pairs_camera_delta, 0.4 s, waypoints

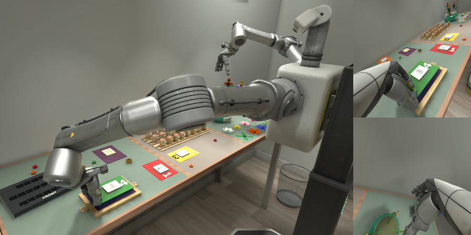R 277 -283 1461, -5 93 37, -31 -36 88, 104, tips 9 -10 133, 25 112 135, 7 113 135, -11 113 131. L -248 257 762, 20 88 43, 29 37 -88, 2, tips 17 -37 123, 19 -63 124, 7 -48 73, -11 -45 65. Base. Camera 569, 5 -93 -36

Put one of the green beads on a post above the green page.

R: position x=+0 y=+0 z=+0 rotation rx=-0.2 ry=-0.4 rz=+0.0 | L: position x=+0 y=-4 z=-2 grip=+4 thumb thumb_x=-1 thumb_y=+3 thumb_z=+0 index index_x=-1 index_y=-4 index_z=+0 middle middle_x=+0 middle_y=+0 middle_z=+0 ring ring_x=+0 ring_y=+0 ring_z=+0 | base forward=+0 left=+0 turn_left=+0.0
